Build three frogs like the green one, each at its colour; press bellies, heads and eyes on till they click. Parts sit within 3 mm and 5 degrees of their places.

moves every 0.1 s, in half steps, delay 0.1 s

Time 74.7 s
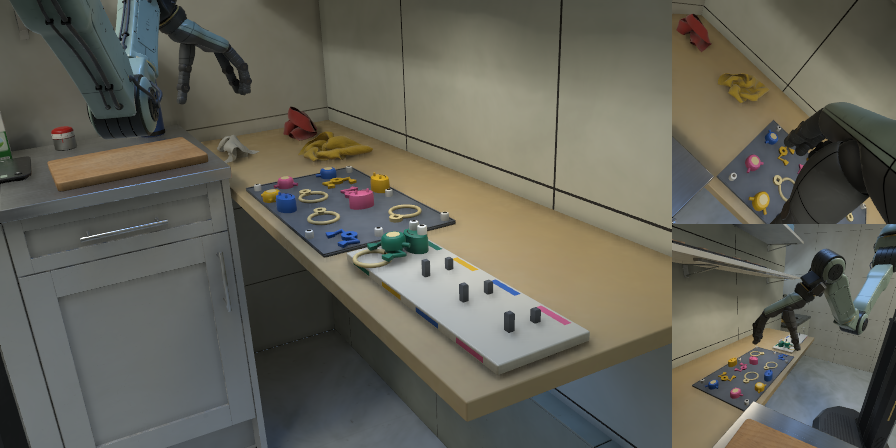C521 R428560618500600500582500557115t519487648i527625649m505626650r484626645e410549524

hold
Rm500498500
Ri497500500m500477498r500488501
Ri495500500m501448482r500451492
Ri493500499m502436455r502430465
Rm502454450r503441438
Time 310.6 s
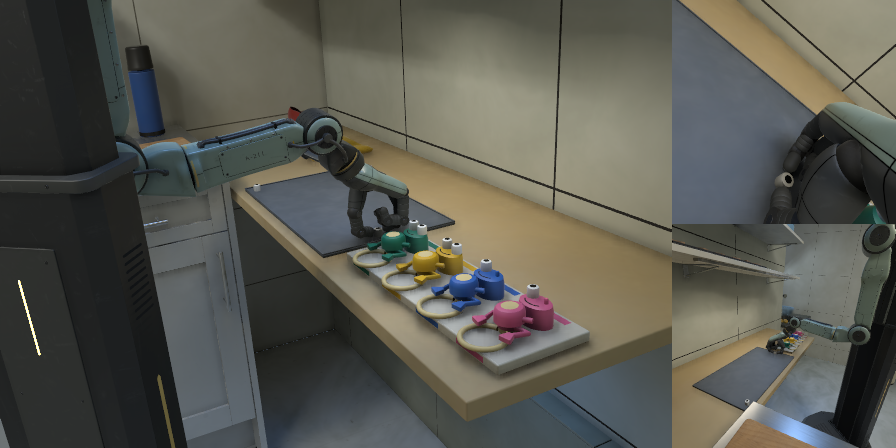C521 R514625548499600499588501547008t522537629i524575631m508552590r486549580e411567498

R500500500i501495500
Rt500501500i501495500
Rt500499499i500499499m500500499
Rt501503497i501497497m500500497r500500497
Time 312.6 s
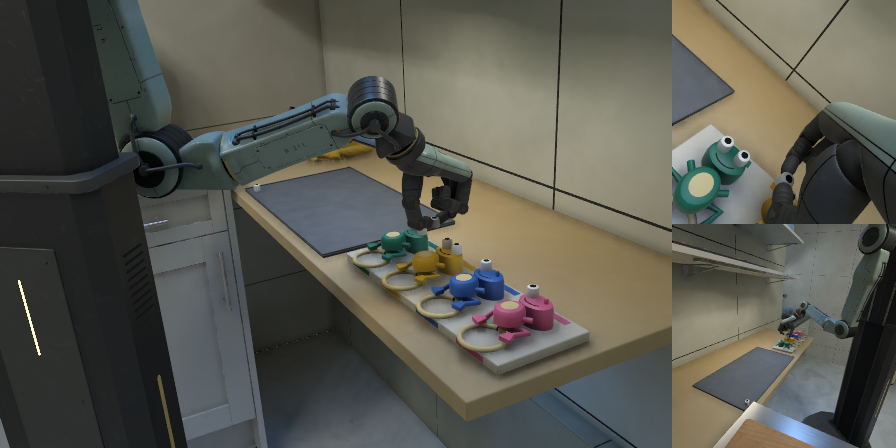C521 R536606508502600502584497555003t522540628i524570630m508554576r486551567e429566498

R547500413500494497500
R547500413500494497500
R546498415500496497500
R541500421500496497500
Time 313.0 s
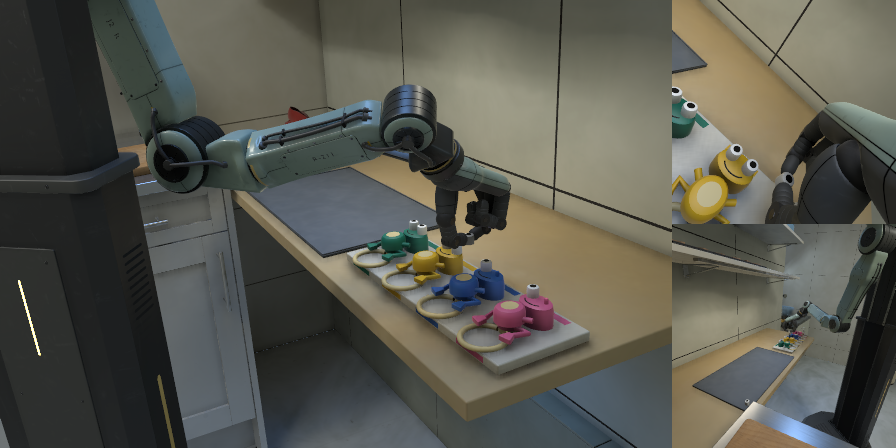C521 R548606485504600502581496559003t522540628i524570630m508554576r486551567e443563491

R533510440
R521520461498498499500
R510522480
R502518494
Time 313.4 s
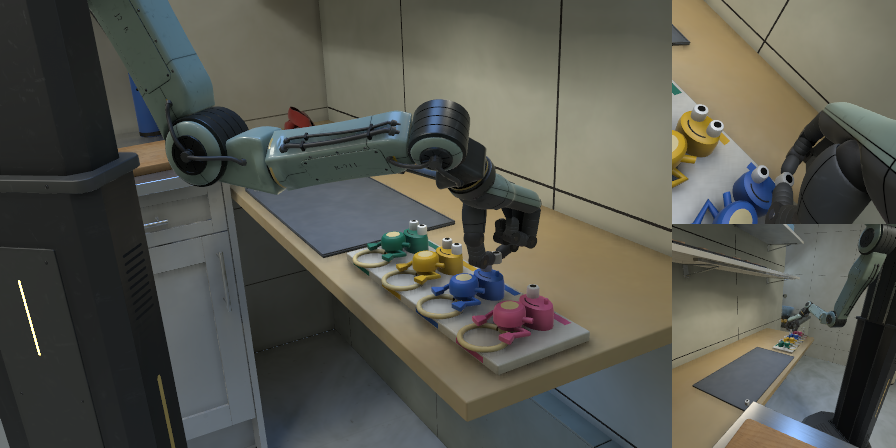C521 R555609474504600503579495561003t522540628i524570630m508554576r486551567e452558484

R500510500
hold
hold
R500502503
R500506503
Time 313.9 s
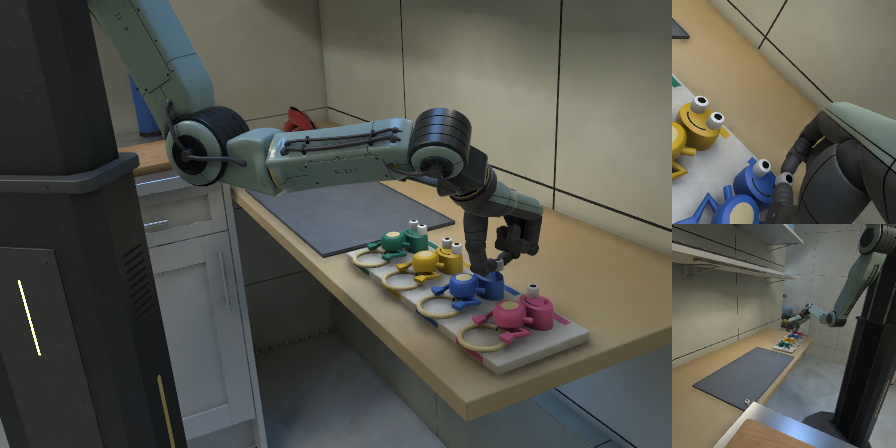C521 R555611473505600502579495561003t522540628i524570630m508554576r486551567e453558483

R500508500
R500508500
R500510500
R500514500
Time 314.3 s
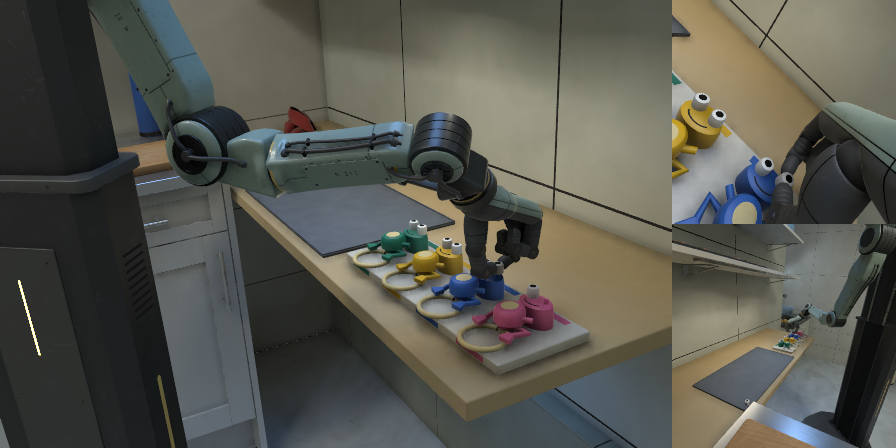C521 R555612473505600502579495561003t522540628i524570630m508554576r486551567e453558483

hold
hold
R500512500t501510496i502489494r500500501
R500518500t503518491i504482489m500500501r500500502
R499522502t503525487i505477485r500500501
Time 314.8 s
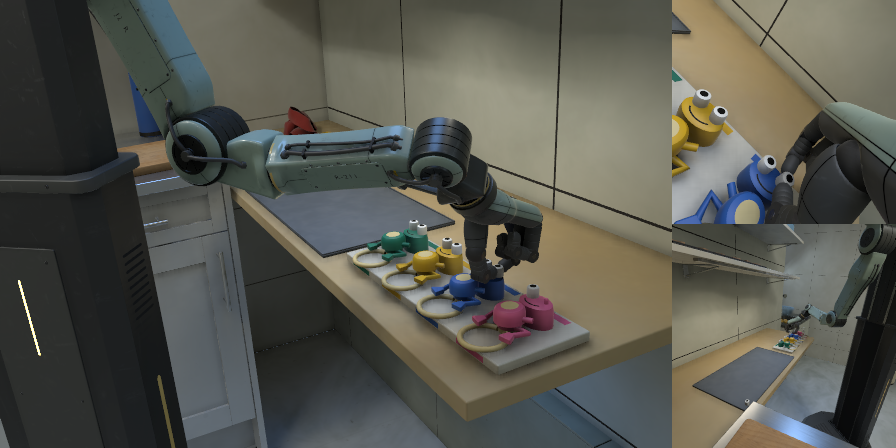C521 R555614473505600502579495561003t523539628i524570630m508554576r486551567e453558483

R499530502
R499536502t503525487r500500499
R499540502m500500499
R499540502
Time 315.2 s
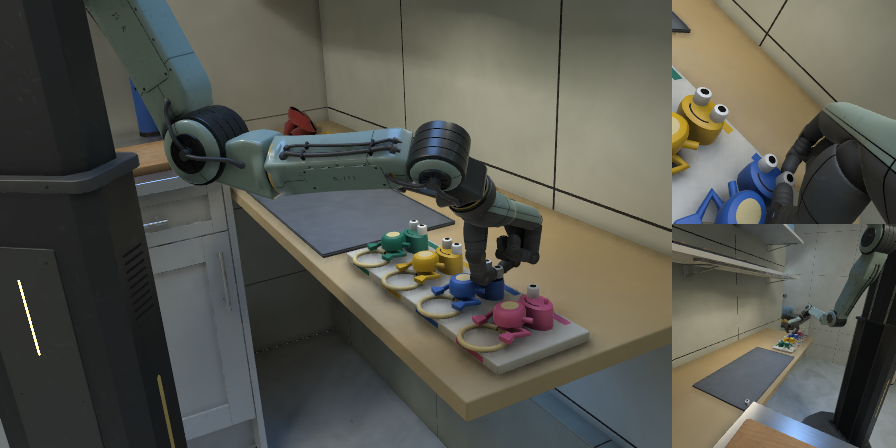C521 R555615473506600502579494561004t523539627i525570629m508554577r486551568e453558483

R499536502
R499524502
R499510502
R499504502
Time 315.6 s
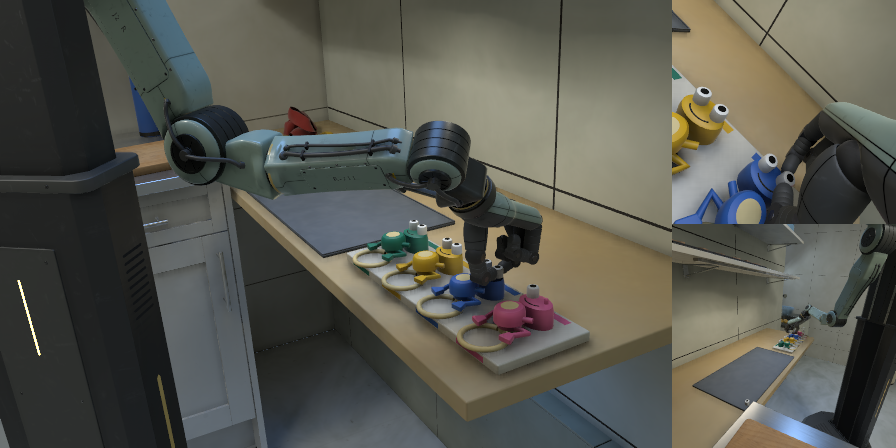C521 R555615473506600502579494561004t523539627i525570629m508554576r486551568e453558483

R499500502
R499500502
R499500502
hold
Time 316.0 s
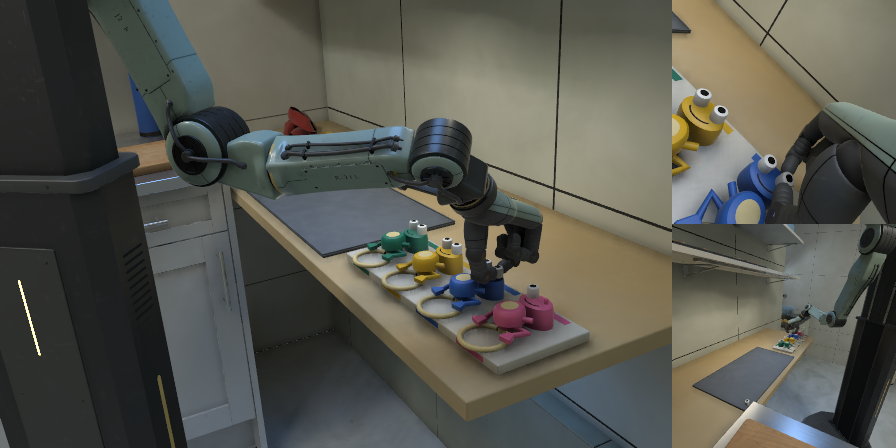C521 R555614473505600502579495561003t522540628i525570630m508554576r486551568e453558483

hold
R500498500
R500496500
R500494500t503523487i505477485r500501499
Rt503524486
Rt503525485i505476483
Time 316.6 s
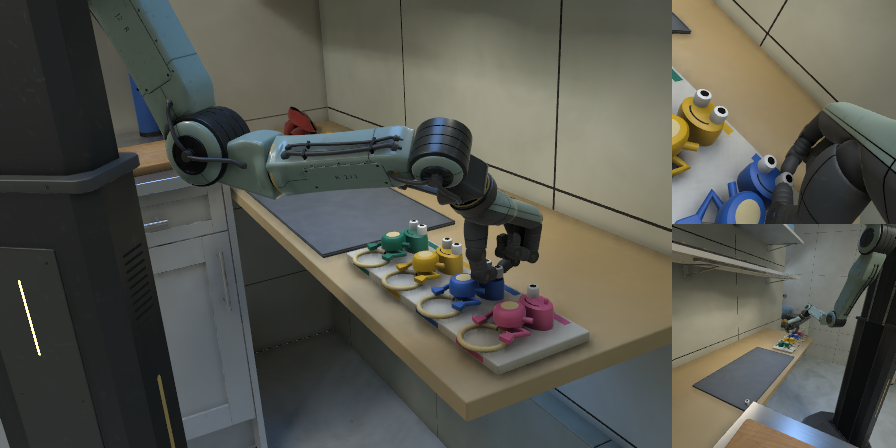C521 R555614473505600502579495561003t522540629i524569631m508554576r486552567e453558483

hold
hold
R500498500t501513493i502487492
R500500500t500500499i499500500
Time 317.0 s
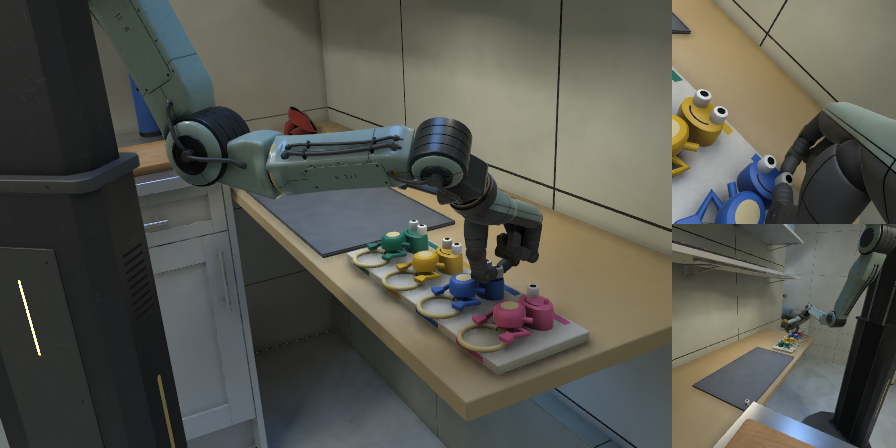C521 R555614473505600502579495561003t522540629i525569631m508554576r486552567e452558483

R500502500t500499500
R500502500i500501500
Rt500499500i500501500
Ri500501500
Rt500495500i499506500m500500501r500500501
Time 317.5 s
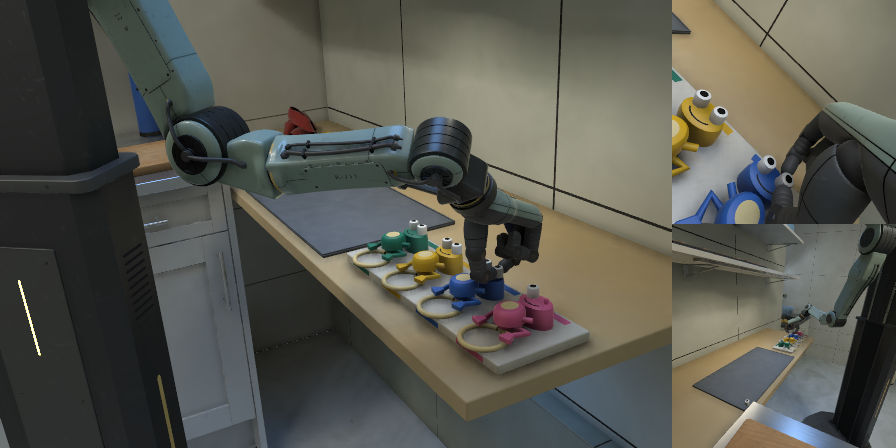C521 R555614473505600502579495561005t522538629i524571631m508554576r486552567e453558483

Rt500494500i499509499m500499506r500498505
Ri499507499m500498509r500496508
R500498500t501500500i500502499m500498509r500497508
R500492500t500503500i500499500m500500507r500499507
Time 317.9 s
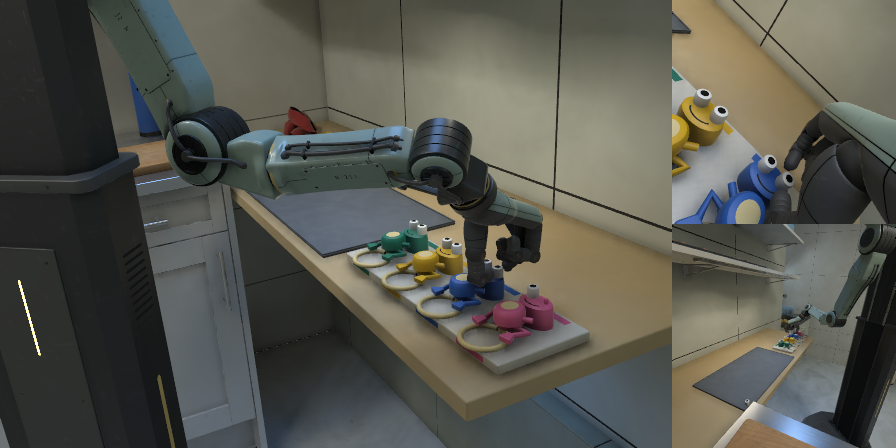C521 R555614473505600502579495561015t522532629i523579630m508552583r486549573e453558483

R499482502t500501500i500499500m500501505r500500505
R497470505t501505498i501495498m500501501r500500501
R493462510t500501500i500501500m500500502r500500502
R479472529500496500500i500501500
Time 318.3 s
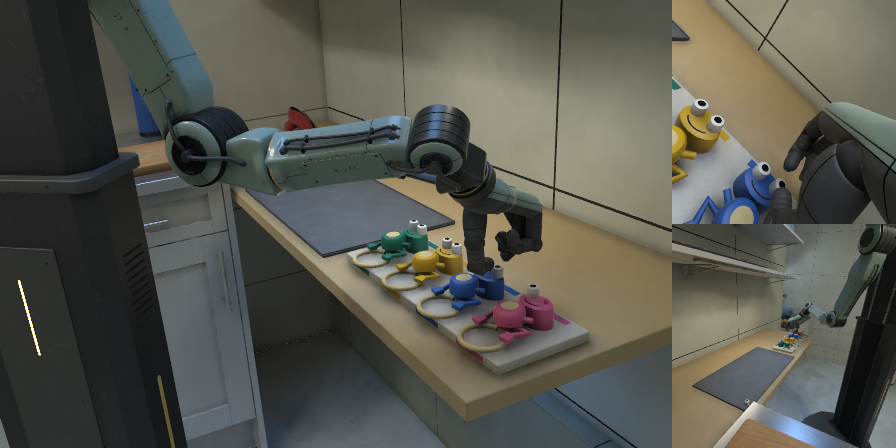C521 R555610474505600502579495561011t522534628i523577630m508552589r486549578e452558484

R467488550500494500500t500498501
R454498568500492500500
R446500582500490503500
R443500587500490503500
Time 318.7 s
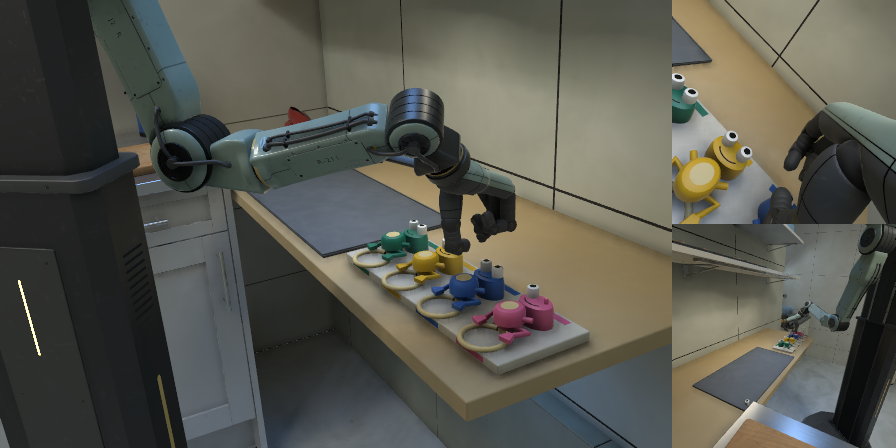C521 R548606484505600502577495564011t522535629i523578630m508552590r486549580e445562489

R444500585500492500500
R442502584502492501500
R441502586500490503500
R443500587500490503500
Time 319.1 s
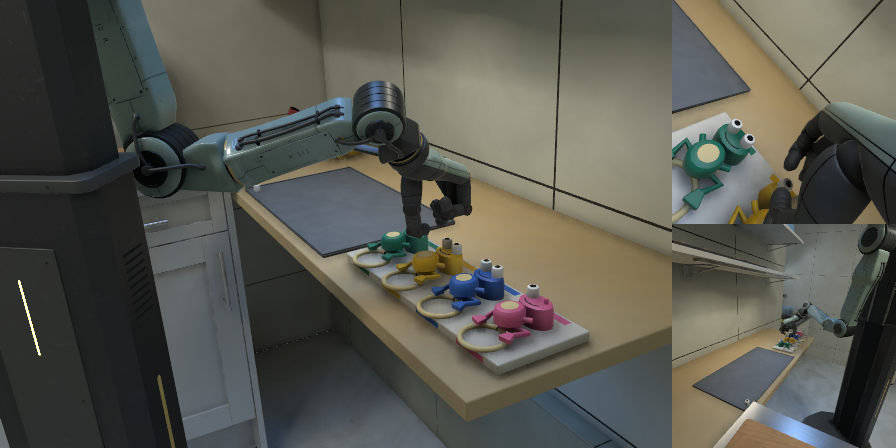C521 R533606505504600502572496570012t522534629i523578630m508552590r486549580e432565496

R443500587502490501500
R442500584502490501500
R442500584502490501500
R444500585502490501500
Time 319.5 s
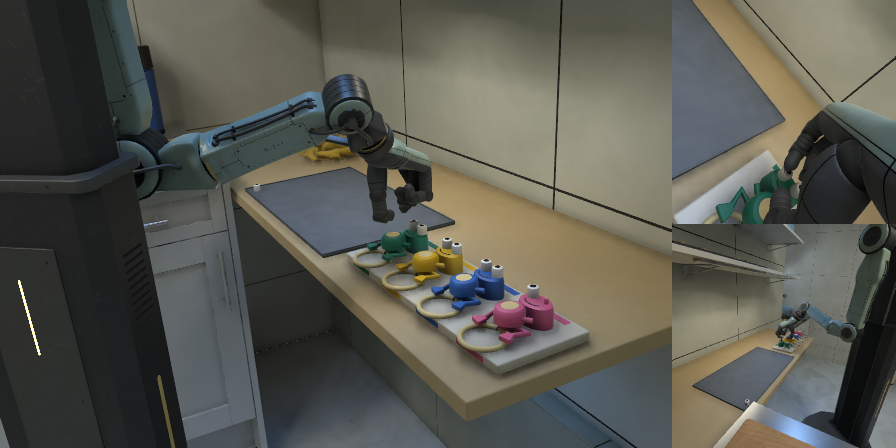C521 R520606525503600501566497575012t522534629i523578630m508552590r486549580e420567499

R443502587500490503500
R443502587500490503500
R444500585500490500500
R442500584502490501500
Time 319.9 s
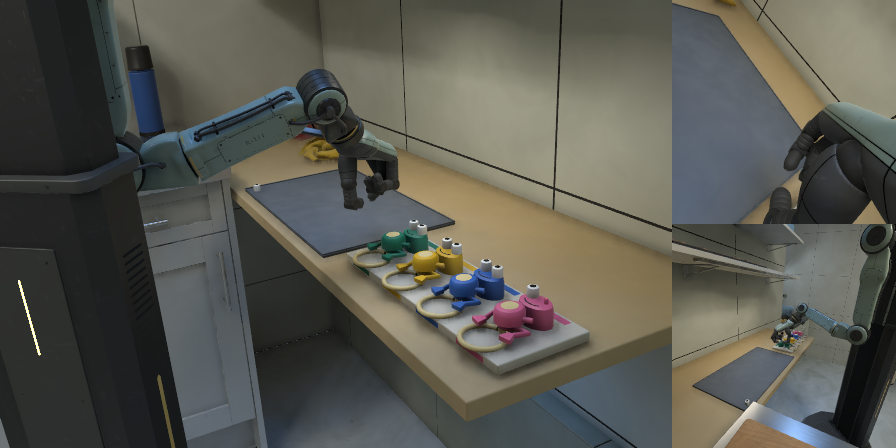C521 R508606544502600500560499580012t522534629i523578630m508552590r486549580e411567499

R443500587502490501500
R443500587502490501500
R444500585502490501500
R444500585502490501500
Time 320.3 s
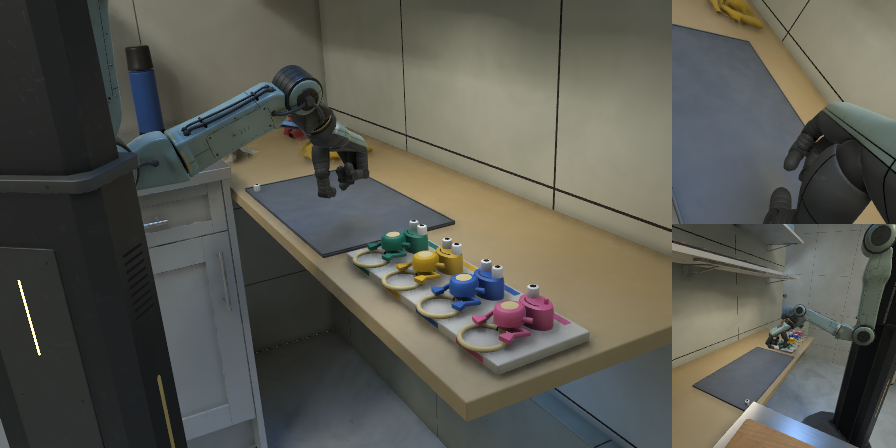C521 R494606563501600500554499584012t522534629i523578630m508552590r486549580e407566496

R443500587502492501500
R443500587502492501500
R443500587502490501500
R444500588500490503500
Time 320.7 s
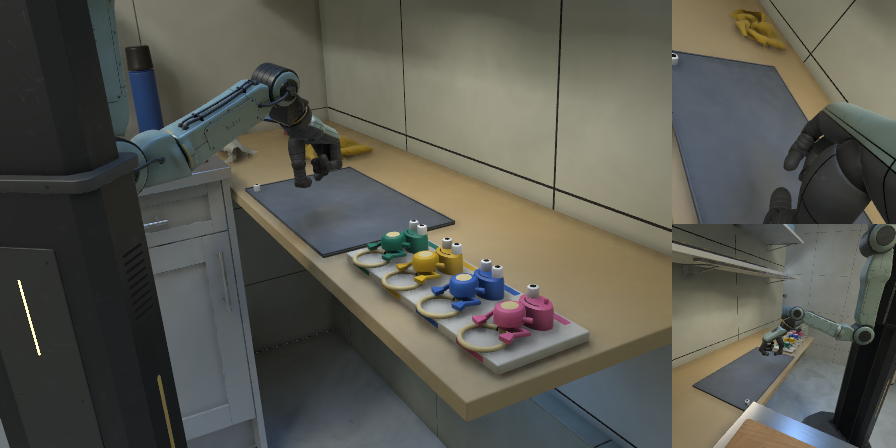C521 R481606582501600500548500587012t522534629i523578630m508552590r486549580e410567495

R444500588500490503500
R446500586502490501500
R444500585502490501500
R443500587502490501500
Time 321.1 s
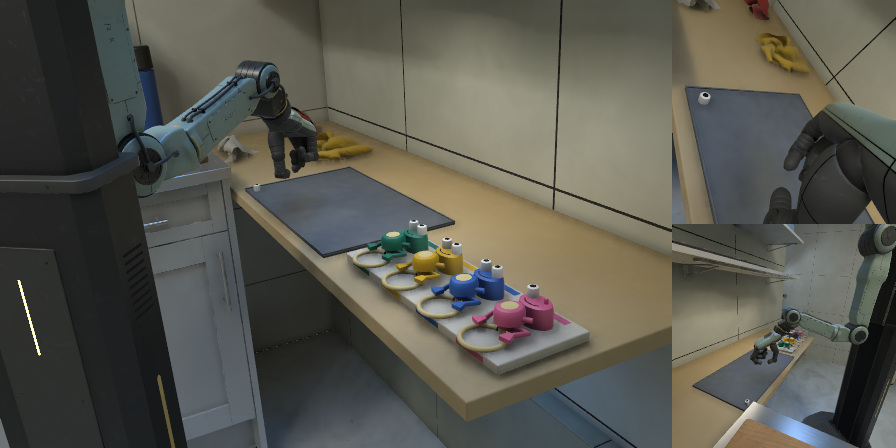C521 R469607602501600499542501591012t522534629i523578630m508552590r486549580e415567500

R444498588500490503500
R444500588500490503500
R444502588502490501500
R446516582500492500500
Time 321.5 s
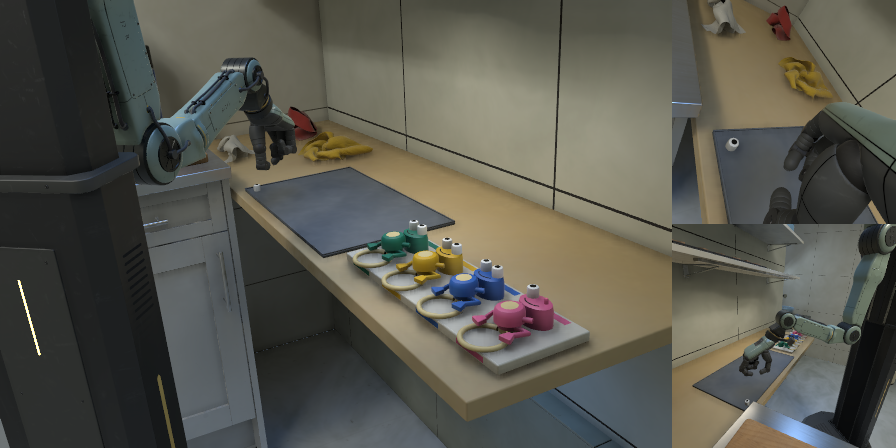C521 R456607621500600498535501594012t522534629i523578630m508552590r486549580e420566511

R450530573500492500500
R466546554502494501500
R481554533
R492542514502498501500
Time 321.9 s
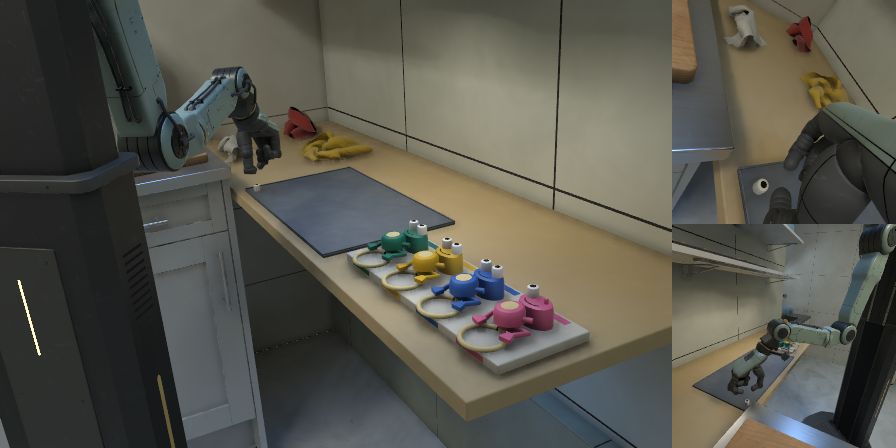C521 R446615635500600498530502595012t523534629i523578630m508552590r486549580e421564522

R500522503
R503510500
R501504498
hold
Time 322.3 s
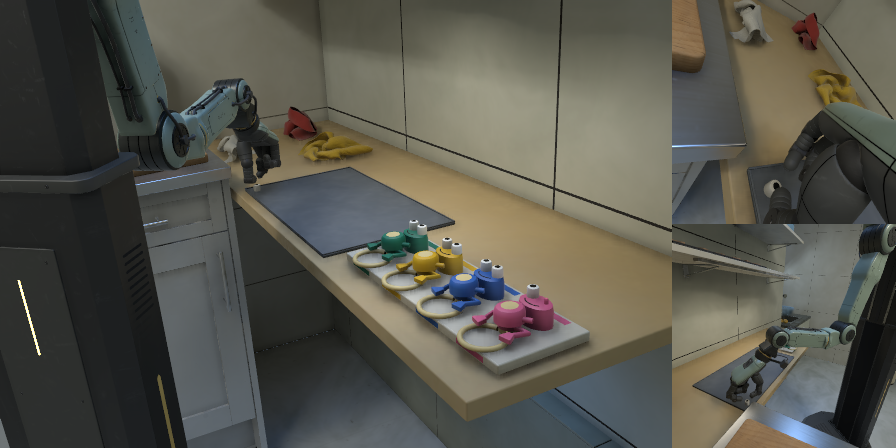C521 R445619636500600498529502596012t523534629i523578630m508552590r486549580e421564524

hold
R500510497500502500500
R498522496
R498524499
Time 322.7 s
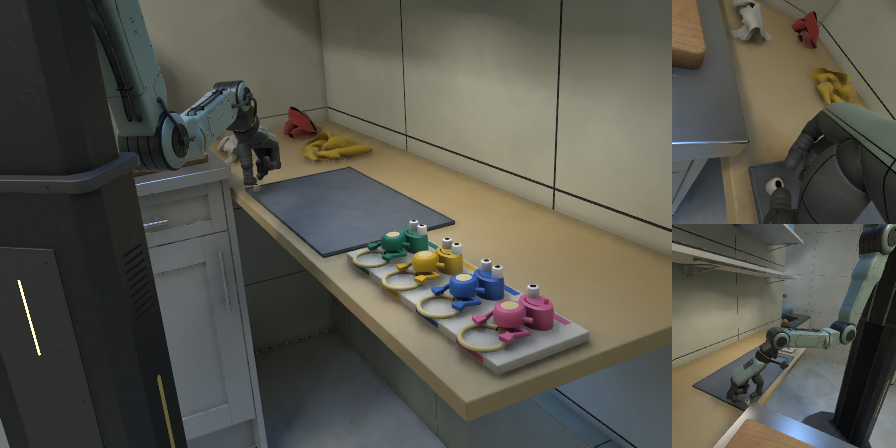C521 R445620636500600498530502595012t523534629i523578630m508552590r486549580e421564523

R500520500t500502500i500499501
R500512500t500505500i501496501
R500506500
Ri501495500
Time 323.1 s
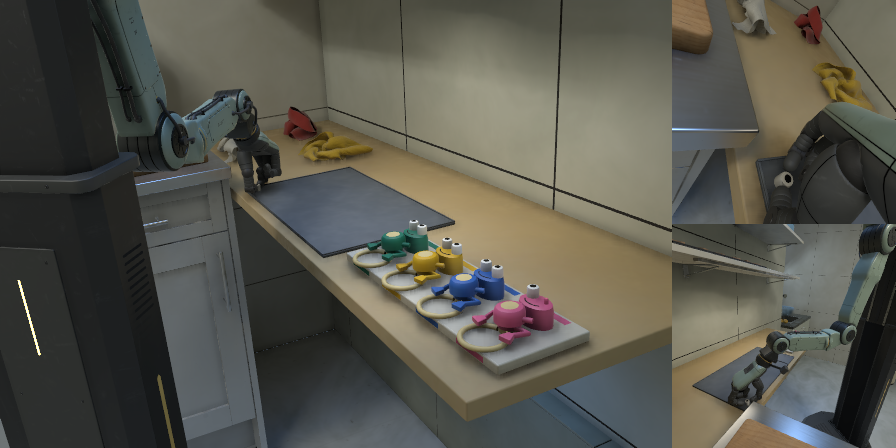C521 R445625636500600498530502595008t523537629i524576631m508552590r486549580e421564523

Ri500495500
Rt500501500i500495500
Rt500498499i500499499
Rt500502498i500497497m500500497r500500498
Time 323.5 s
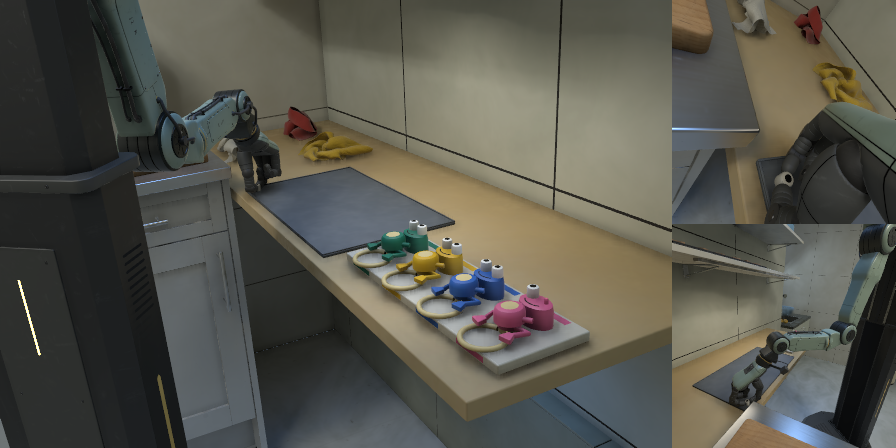C521 R445625636500600498530502595004t522539629i524571631m508552590r486549580e421564523

Rt501506497i501494496m500499496r500500496
R500498500t501507497i501493497
R501492498t500508497i501493497m500500496r500500496
R503482495i501493497m500500496r500500497
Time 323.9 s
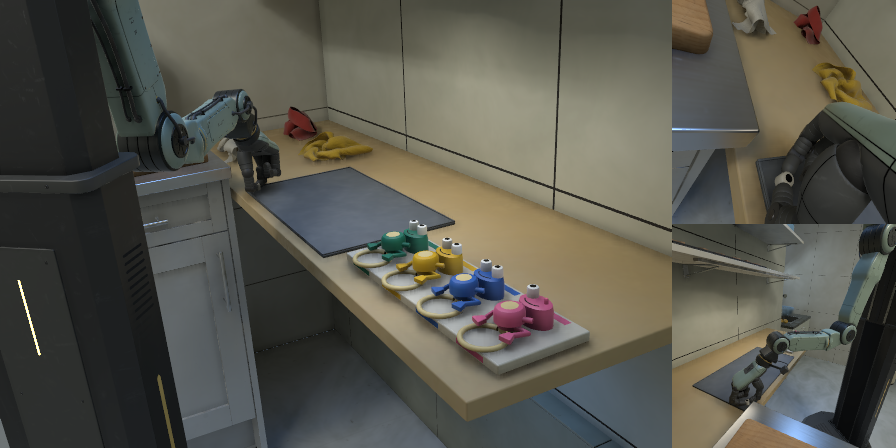C521 R445625636500600498530502595002t523539627i524570630m508551586r486549577e421564523

R512462484500502500500t501508497m500500496r500500497
R522442466500504500500i501492497m500500496r500501497
R535434444500506500500m500500496r500501497
R546436425500506500500
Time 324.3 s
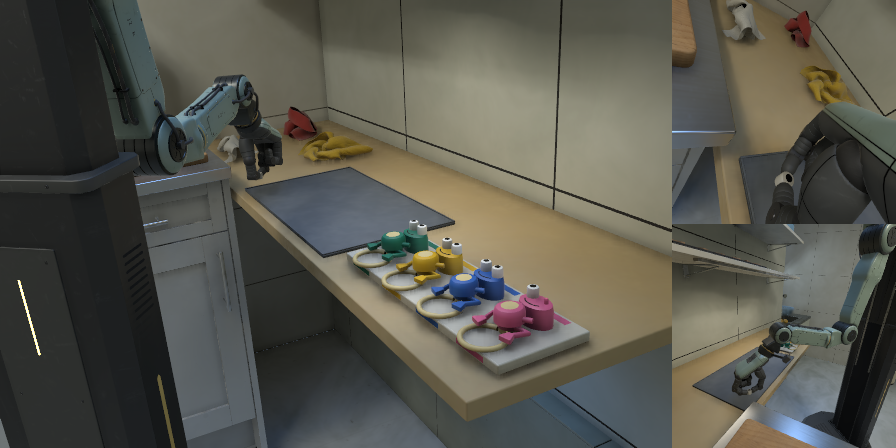C521 R448616632500600499531501595002t522540628i524570630m508552581r486549573e420565520

R554454414500508500500m500501497r500501497
R558474411500508500500
R558490411500508500500
R557498410498508499500t501508497m500501498r500501498
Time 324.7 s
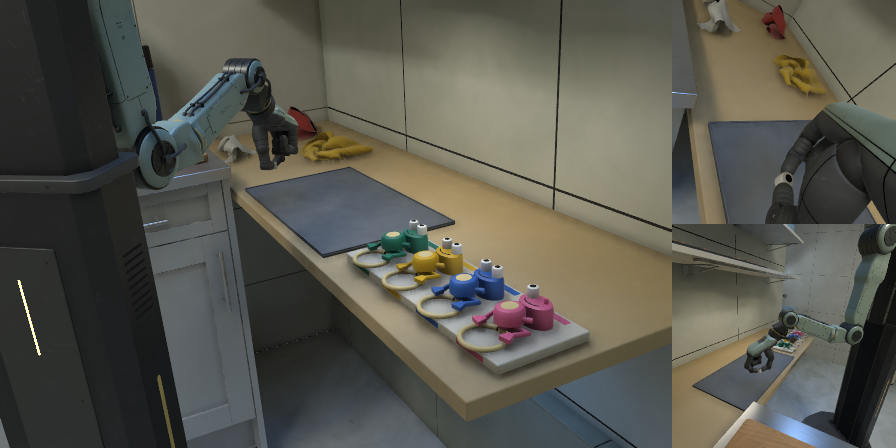C521 R461605612500600500537500593002t522540628i524570630m508553577r486550569e418566507

R557502410498508499500
R558502409498510499500
R560502410498510499500
R558502411498508499500
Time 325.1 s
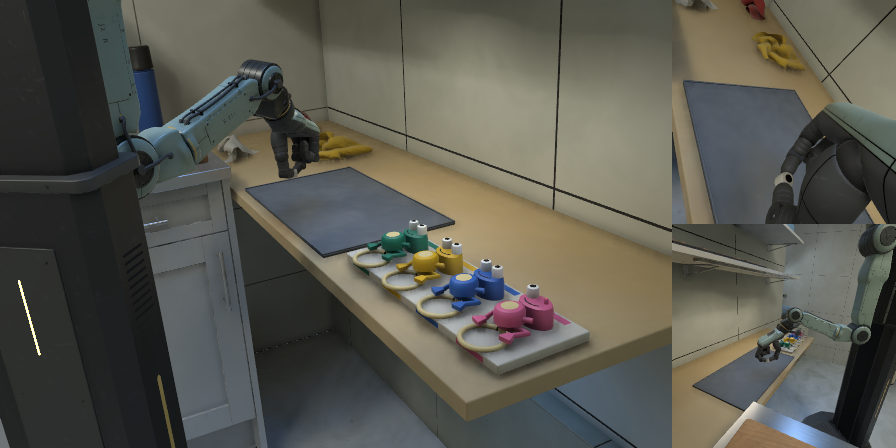C521 R474605592500600501544499590003t522540628i524570630m508554576r486551567e413567497

R558502411498508499500
R557502410500508500500
R557502410500508500500
R558500411498510499500
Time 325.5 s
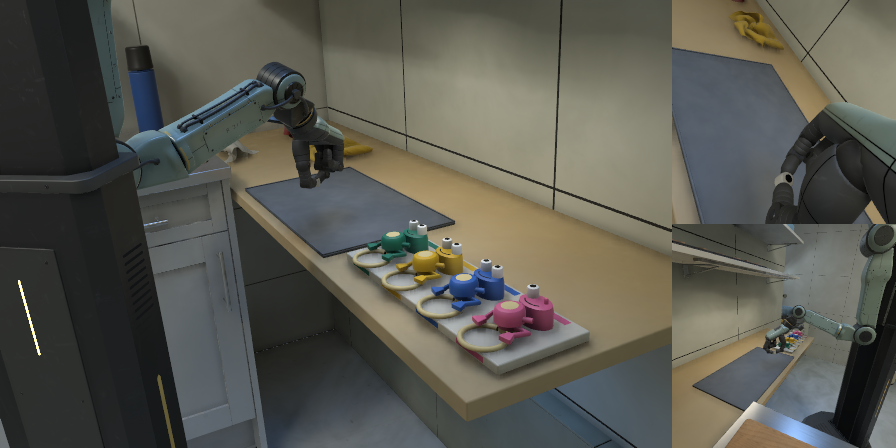C521 R487605572500600502549499587003t522540628i524570630m508554575r486551567e408566494

R558502411498510499500
R558502411498508499500
R560502410498508499500
R560500410498510499500
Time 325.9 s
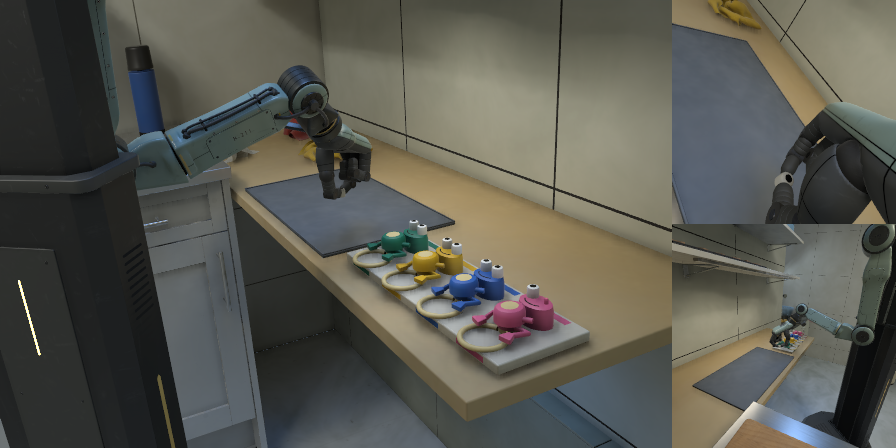C521 R499605552501600502554498584003t522540628i524570630m508554575r486551567e406566497

R560502410498510499500
R560502410498508499500
R560500410498508499500
R558500411498508499500
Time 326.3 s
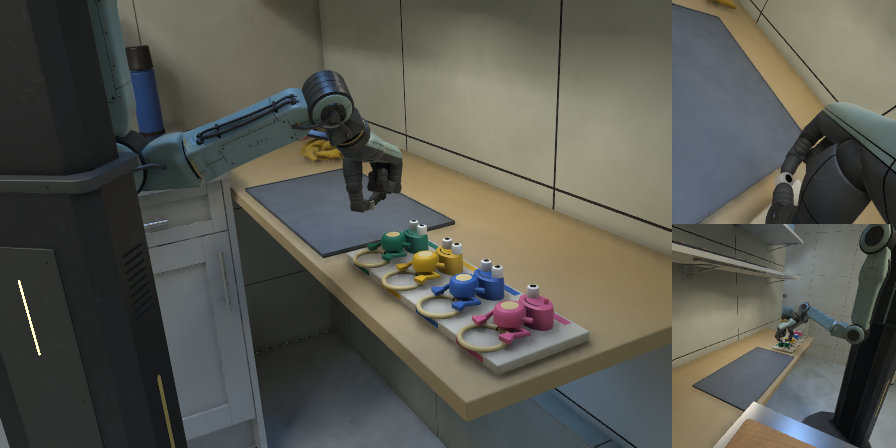C521 R511606535501600503559497580003t522540628i524570630m508554575r486551567e412567499

R558502411498510499500
R558500411498510499500
R560500410498508499500
R557500410498508499500
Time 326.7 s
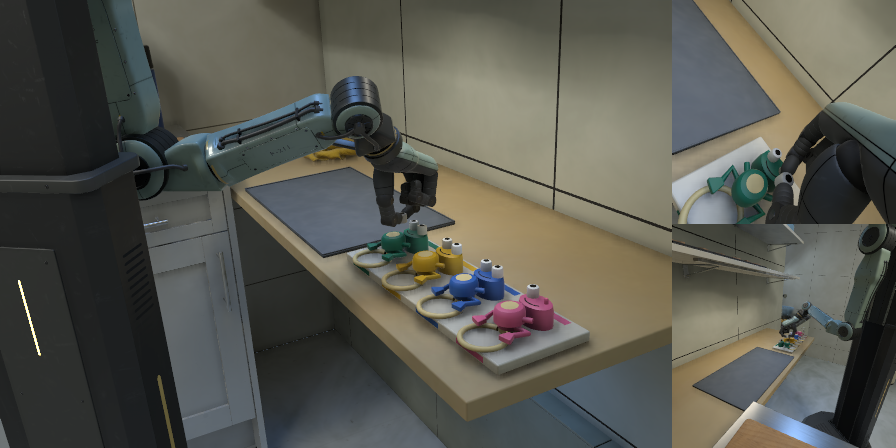C521 R526606512502600503565496576003t522540628i524570630m508554575r486551567e423566498

R557500410498508499500
R558500411498510499500t502509497i502491496
R558498411498510499500
R558498411498508499500
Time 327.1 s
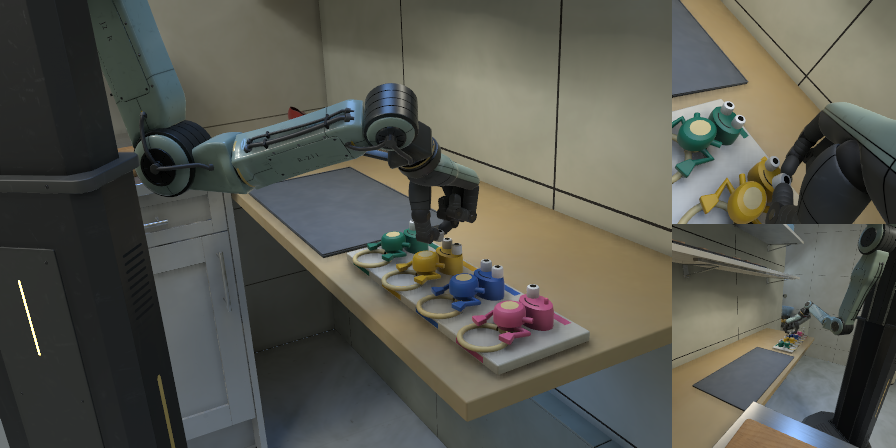C521 R538606492503600503570496571003t522540628i525569630m508554575r486551567e437564493

R557500413498508499500
R556500412498508499500
R556498412498510499500
R557498413500510497500
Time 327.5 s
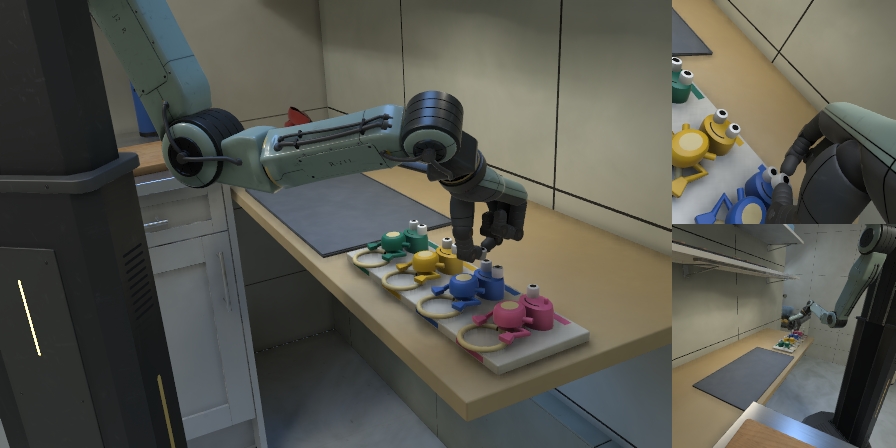C521 R551606472503600503574496567003t523539629i525569631m508554575r486551567e451559484

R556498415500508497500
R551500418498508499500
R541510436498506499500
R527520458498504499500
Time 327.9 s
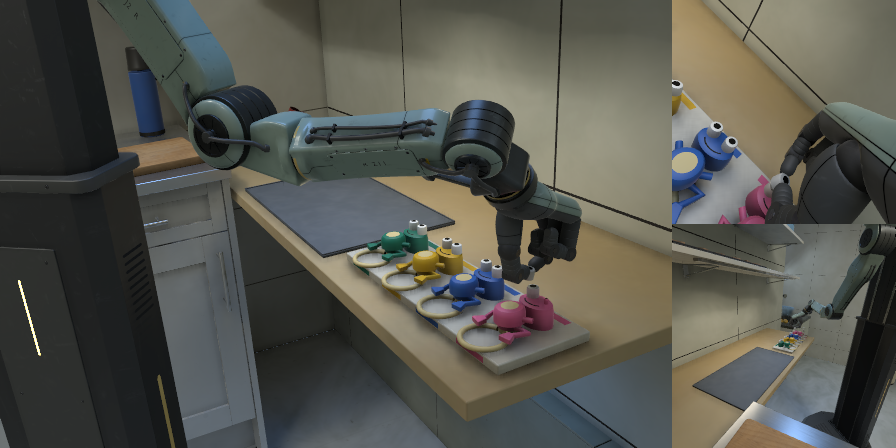C521 R563606454504600503578495562003t523539629i525569631m508554575r486551567e464550472

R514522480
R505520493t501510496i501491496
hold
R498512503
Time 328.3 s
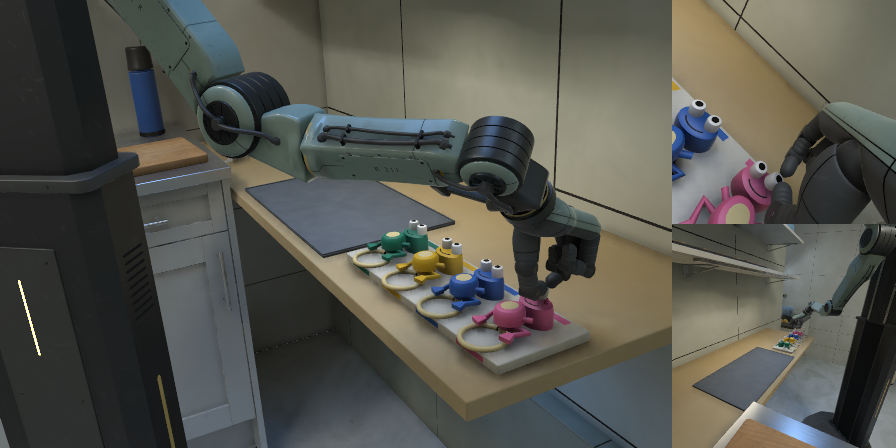C521 R566609449504600503579495561002t523540629i525569630m508554575r486551567e469545468

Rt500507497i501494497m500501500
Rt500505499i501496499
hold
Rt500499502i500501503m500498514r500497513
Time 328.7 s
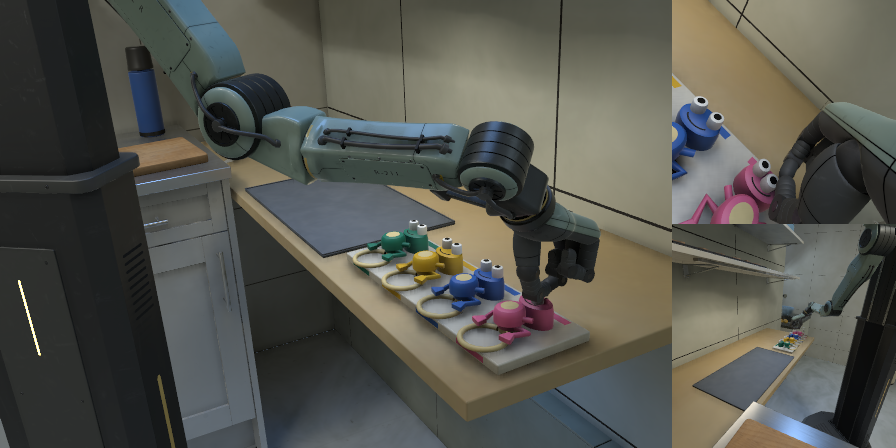C521 R566611450504600502579495561000t523547627i526562628m508554575r486551567e469546468

Rt500502502
Rt500503501
R500500500500502500500t500499500i500501500
R497498500499506502500t500495499i499505500
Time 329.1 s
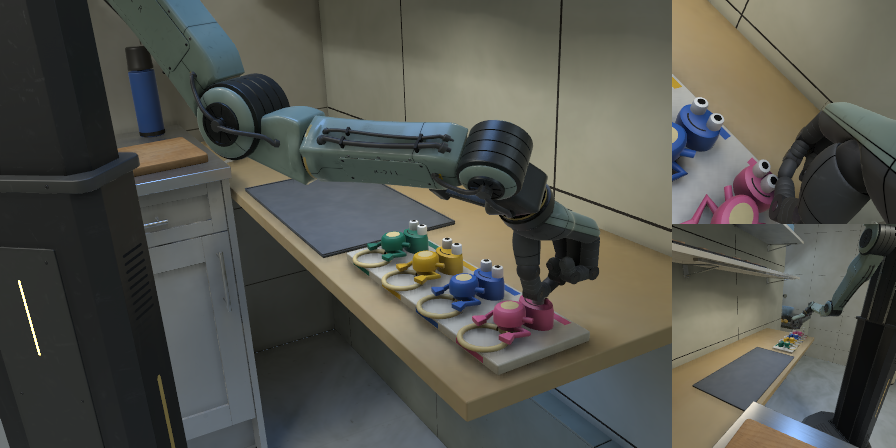C521 R566611450504600502579495561000t522547629i526563631m508552589r486548579e469546468

R496494502499512502500t500490500i498511500
R495494504498518503500t500489500i498514500
R492498504499522504500
R492500504498526506500i499505500
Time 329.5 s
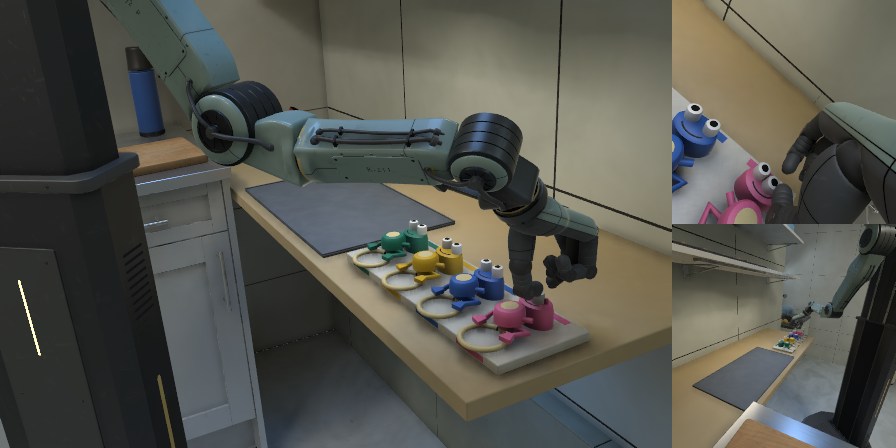C521 R565610450503600501584497554005t522539629i524573631m508552589r486548580e466548471

R495498504497526505500
R495498504498522503500t500499500
R493500503499516502500
R497500500499508502500
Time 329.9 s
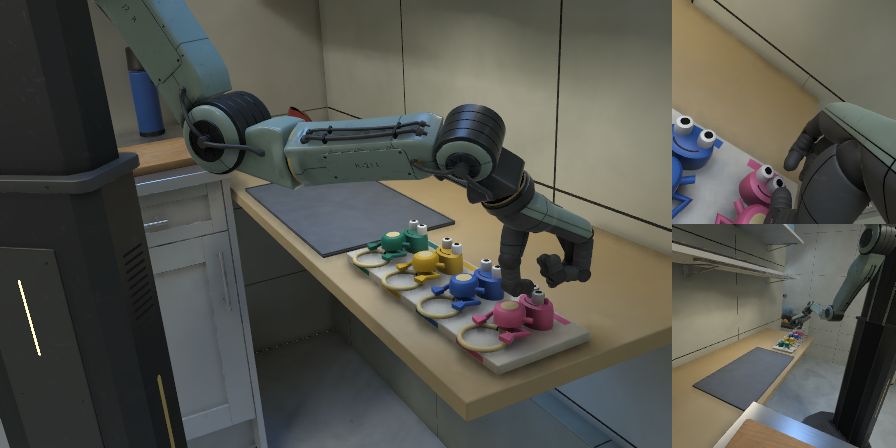C521 R564610451499600500593501537011t522535629i523578630m508552589r486548580e462552475

R500500500
hold
hold
R502508501
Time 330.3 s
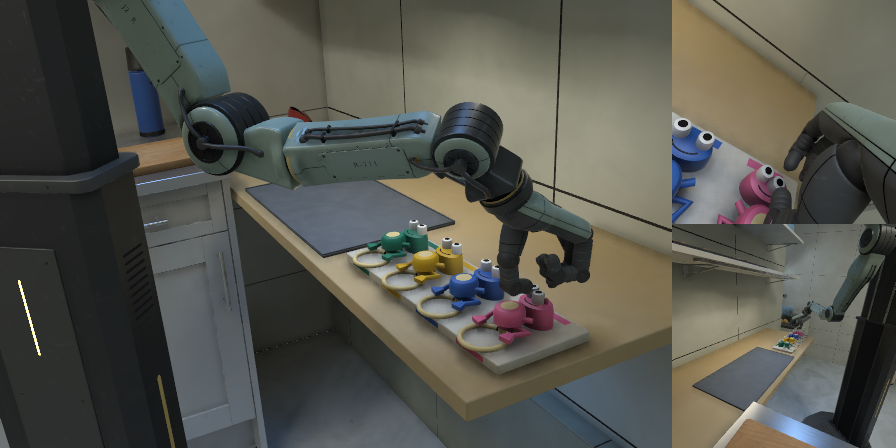C521 R564610451498600499594502533012t522534629i523578630m508552589r486548580e461553476

R502516501
R502516501
R500514500t500502500i500498500
R500510500t500505500i501495500
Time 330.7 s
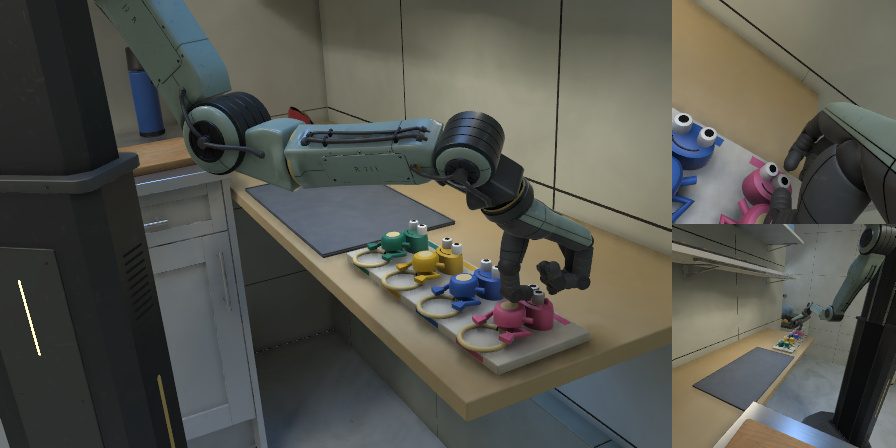C521 R564612451498600499594502534012t522534629i523578631m508552589r486548580e462552476

hold
R500500500i501495500
Ri500495500
Rt500501500i500495500
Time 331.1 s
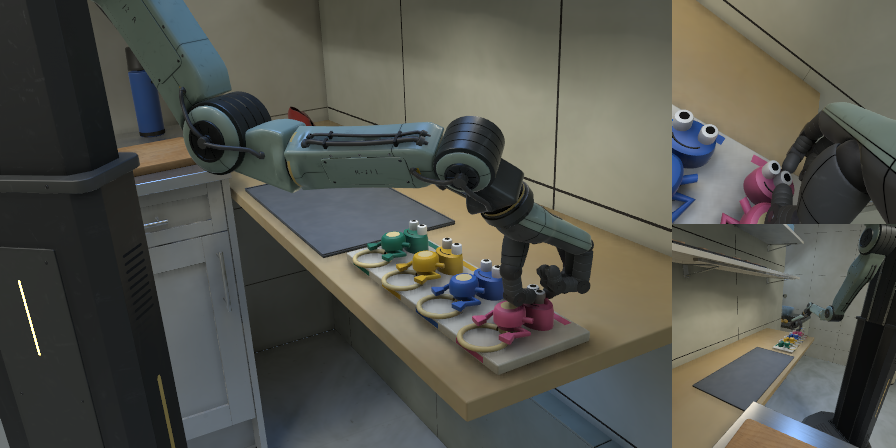C521 R564614451498600499594502534004t522539629i524573631m508552589r486548580e462552476

Rt500500499i500498499r500500499
Rt501504497i501496497m500500497r500500496
Rt501507496i501494496m500500496
Rr500500496
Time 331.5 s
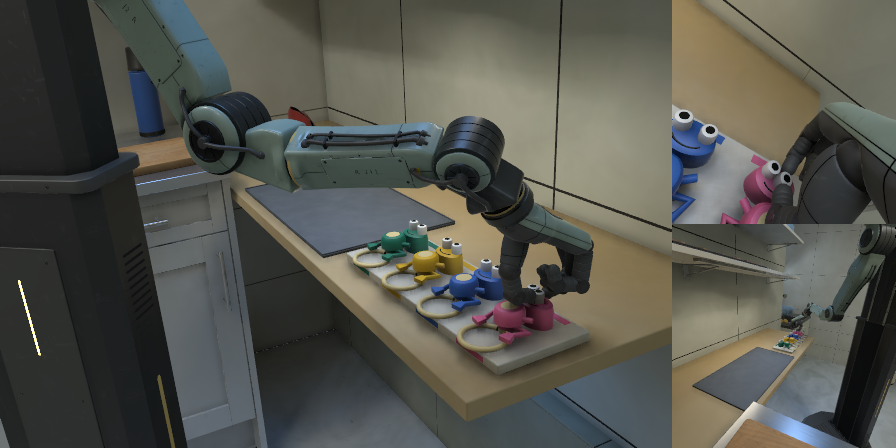C521 R564614451498600499594502534003t522539628i524570630m508552588r486548578e462552476

R500494500t501508497i502492497m500500496r500500497
R500486500500498500500m500500496r500500497
R505484496501492496500i501492497m500500496r500501497
R511488491504486491500m500500496r500501497
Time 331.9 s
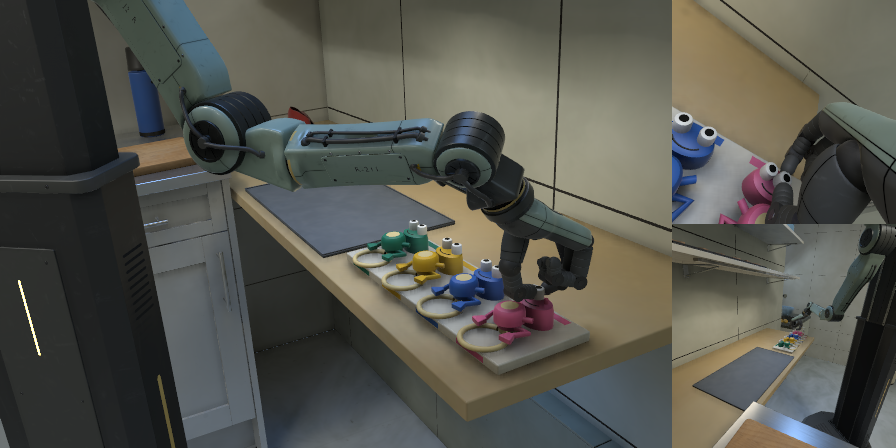C521 R564612451499600499594501535002t523540628i525570630m508552582r486548573e462552475

R511494491504486491500
R510498493502490494500m500500496r500501497
hold
hold
